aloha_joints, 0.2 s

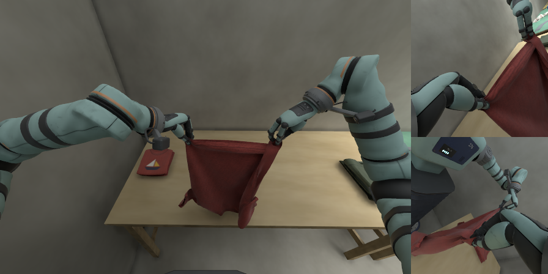R joints 55 52 -6 105 160 -131 5, 395 -201 438, 10 14 -99, -26 96 11, 0, tips 10 37 104, 18 39 105, 3 42 106. L joints 78 60 -45 133 89 -87 93, 399 47 437, 15 -28 -95, -85 45 -27, 0, tips 14 -35 106, 19 -44 106, 4 -38 105. Torso joints 339. Base. Head 0 36. Camera 101 0 683, 78 0 -62, 0 -100 0
[1.363, 1.043, -0.787, 2.329, 1.555, -1.514, 1.620, 0.00, 0.014, -0.035, 0.106, 0.019, -0.044, 0.106, 0.004, -0.038, 0.105, 0.960, 0.910, -0.113, 1.825, 2.791, -2.285, 0.079, 0.00, 0.010, 0.037, 0.104, 0.018, 0.039, 0.105, 0.003, 0.042, 0.106, 0.339, 0.000, 0.000, 0.000, 0.000, 0.627]

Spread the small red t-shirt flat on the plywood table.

[1.384, 1.055, -0.778, 2.327, 1.617, -1.512, 1.593, 0.00, 0.018, -0.074, 0.083, 0.014, -0.017, 0.091, 0.004, -0.026, 0.097, 0.959, 0.925, -0.101, 1.859, 2.803, -2.277, 0.111, 0.00, 0.018, 0.071, 0.083, 0.015, 0.017, 0.091, 0.004, 0.029, 0.098, 0.338, 0.000, 0.000, 0.000, 0.000, 0.627]
